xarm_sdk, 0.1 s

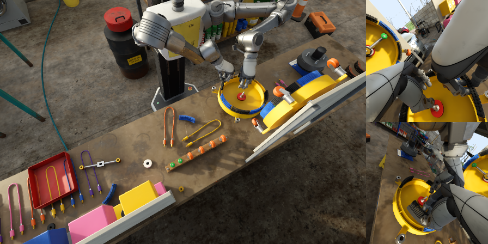R 443 99 191, 3 1 -100, 64 76 2, 5, tips 16 38 134, 26 60 135, 7 58 135, -11 47 61. L 520 163 195, 0 0 -100, -87 49 0, 29, tips 15 -28 134, 26 -73 135, 7 -73 135, -11 -44 71. Base. Camera 939 -448 1024, -39 21 -90, 48 88 0
right.set_servo_cartesian([443.2, 98.7, 190.8, 178.6, 1.1, 139.9])
right.set_gripper_position(40)
right.move_thumb(16.5, 38.0, 133.9)
right.move_index(25.5, 60.2, 135.2)
right.move_middle(7.1, 57.9, 135.3)
right.move_ring(-11.0, 46.6, 60.5)
left.set_servo_cartesian([519.9, 162.9, 195.4, 180.0, 0.0, -119.1])
left.set_gripper_position(235)
left.move_thumb(14.9, -28.1, 134.0)
left.move_index(25.9, -72.6, 135.3)
left.move_middle(7.2, -73.3, 135.1)
left.move_ring(-10.5, -43.6, 70.8)
base.move(0.0, 0.0, 0.0)

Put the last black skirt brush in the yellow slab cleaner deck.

right.set_servo_cartesian([443.0, 103.1, 174.1, 177.8, 1.0, 140.6])
right.set_gripper_position(0)
right.move_thumb(14.6, 56.2, 127.6)
right.move_index(24.5, 53.1, 132.0)
right.move_middle(6.0, 47.6, 130.0)
right.move_ring(-11.0, 46.1, 60.4)
left.set_servo_cartesian([519.2, 162.7, 195.8, 180.0, 0.0, -119.2])
left.move_thumb(14.9, -27.8, 134.0)
left.move_index(25.9, -72.5, 135.4)
left.move_middle(7.3, -73.0, 134.8)
left.move_ring(-10.5, -44.2, 70.4)
